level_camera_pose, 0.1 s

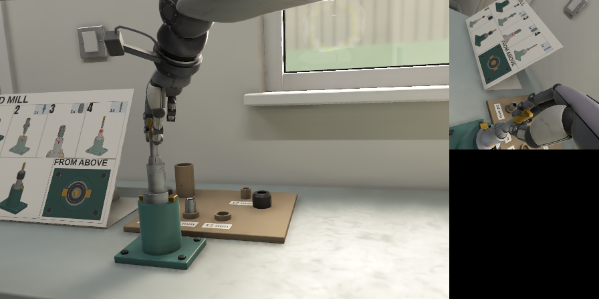R -109 70 559, -15 99 2, -31 -7 95, 3, tips 12 31 104, 20 50 105, 5 43 105, -8 36 47. Base. Camera 1051, -1 17 99, 100 4 0
R473517390485599502469493595003t500500500i500500500m500500500r500500500 B500500500

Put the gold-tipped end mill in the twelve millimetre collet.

R473521390485599502469493595000t501508498i499493498m500499500
